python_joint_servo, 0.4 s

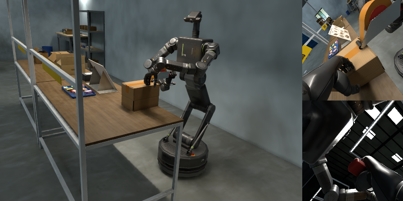R joints 38 35 -108 99 36 90 -2, 197 -1 1039, 11 92 38, 2 -38 93, 0, tips 16 58 99, 20 36 73, 5 35 73, -8 30 73, -19 32 77. L joints 65 20 -58 68 90 -77 -55, 526 41 987, 1 -2 -100, 4 100 -2, 52, tips 15 -13 125, 21 -80 125, 4 -81 125, -12 -81 122, -28 -83 110. Torso joints 383. Base. Camera 1774 1423 1491, -63 -70 -32, -75 66 5
right.servo_j([0.660, 0.603, -1.885, 1.722, 0.633, 1.571, -0.041])
right.gripper.move(0.000)
right.move_thumb(0.016, 0.058, 0.099)
right.move_index(0.020, 0.036, 0.073)
right.move_middle(0.005, 0.035, 0.073)
right.move_ring(-0.008, 0.030, 0.073)
right.move_little(-0.019, 0.032, 0.077)
left.servo_j([1.128, 0.353, -1.018, 1.182, 1.571, -1.337, -0.966])
left.gripper.move(0.052)
left.move_thumb(0.015, -0.013, 0.125)
left.move_index(0.021, -0.080, 0.125)
left.move_middle(0.004, -0.081, 0.125)
left.move_ring(-0.012, -0.081, 0.122)
left.move_little(-0.028, -0.083, 0.110)
torso.move(0.383)
base.move(0.000, 0.000, 0.000)

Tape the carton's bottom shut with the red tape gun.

right.servo_j([0.598, 0.566, -1.904, 1.643, 0.502, 1.621, -0.108])
right.move_thumb(0.021, 0.077, 0.077)
right.move_index(0.020, 0.036, 0.069)
right.move_middle(0.005, 0.034, 0.069)
right.move_ring(-0.008, 0.029, 0.067)
right.move_little(-0.015, 0.032, 0.075)
left.servo_j([1.125, 0.347, -1.032, 1.173, 1.557, -1.339, -0.963])
left.gripper.move(0.053)
left.move_index(0.021, -0.081, 0.126)
left.move_middle(0.003, -0.082, 0.126)
left.move_ring(-0.013, -0.081, 0.122)
left.move_little(-0.028, -0.083, 0.109)
